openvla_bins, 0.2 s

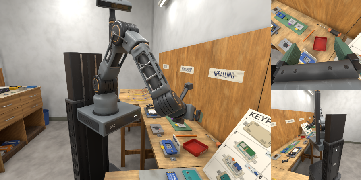R 223 106 552, 63 32 70, 72 8 -69, 94. Base. Camera 434, 1 -98 -22

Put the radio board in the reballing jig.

151 131 166 125 106 131 255 128 128 128
